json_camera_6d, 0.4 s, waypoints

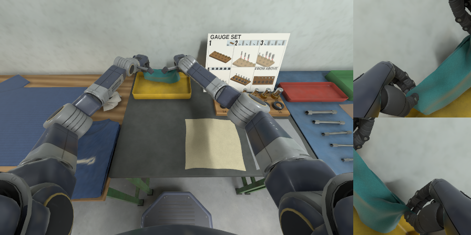R 9 -281 798, 0 20 98, -24 -95 19, 0, tips 17 42 123, 21 57 126, 4 56 126, -12 49 122, -28 51 109. L -178 -280 799, 0 20 98, -24 95 -19, 0, tips 16 -44 121, 20 -59 126, 4 -57 126, -12 -51 122, -27 -54 109. Base. Head 0 54. Camera 581, 0 -58 -82
{"right": {"position": [0.009, -0.281, 0.798], "rotation": [-0.971, 0.233, -0.051, -0.239, -0.952, 0.193], "gripper": 0.000, "thumb": [0.017, 0.042, 0.123], "index": [0.021, 0.057, 0.126], "middle": [0.004, 0.056, 0.126], "ring": [-0.012, 0.049, 0.122], "little": [-0.028, 0.051, 0.109]}, "left": {"position": [-0.178, -0.280, 0.799], "rotation": [0.970, 0.239, -0.051, -0.245, 0.951, -0.189], "gripper": 0.000, "thumb": [0.016, -0.044, 0.121], "index": [0.020, -0.059, 0.126], "middle": [0.004, -0.057, 0.126], "ring": [-0.012, -0.051, 0.122], "little": [-0.027, -0.054, 0.109]}, "base": [0.000, 0.000, 0.000], "head": [0.001, 0.950]}

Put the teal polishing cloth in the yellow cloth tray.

{"right": {"position": [0.012, -0.231, 0.801], "rotation": [-0.971, 0.225, -0.078, -0.238, -0.927, 0.291], "gripper": 0.000, "thumb": [0.018, 0.062, 0.114], "index": [0.020, 0.040, 0.120], "middle": [0.004, 0.049, 0.122], "ring": [-0.012, 0.049, 0.121], "little": [-0.027, 0.051, 0.109]}, "left": {"position": [-0.180, -0.230, 0.802], "rotation": [0.970, 0.231, -0.074, -0.242, 0.926, -0.289], "gripper": 0.000, "thumb": [0.018, -0.060, 0.114], "index": [0.020, -0.044, 0.120], "middle": [0.004, -0.048, 0.122], "ring": [-0.013, -0.051, 0.122], "little": [-0.027, -0.054, 0.109]}, "base": [0.000, 0.000, 0.000], "head": [0.001, 0.950]}
